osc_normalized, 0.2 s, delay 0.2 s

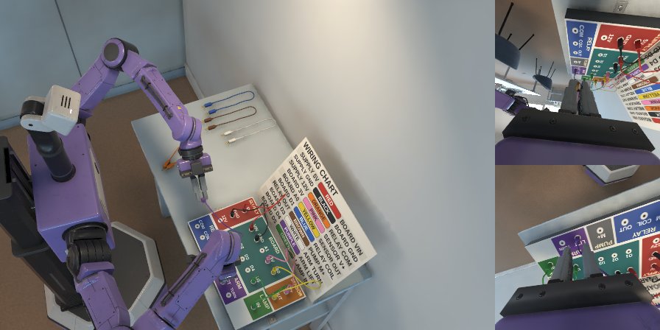R 419 -376 118, 1 0 -100, 3 100 0, 22. L 418 -149 193, 0 -71 -71, 100 0 0, 10. Base. Camera 256 -811 1454, 22 49 -84, 95 -32 6

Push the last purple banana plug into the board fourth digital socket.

[0.000, 0.075, 0.302, 0.183, 0.047, -0.330, 0.52, 0.000, 0.000, 0.000, 0.000, 0.000, 0.000, 0.99, 0.000, 0.000, 0.000]
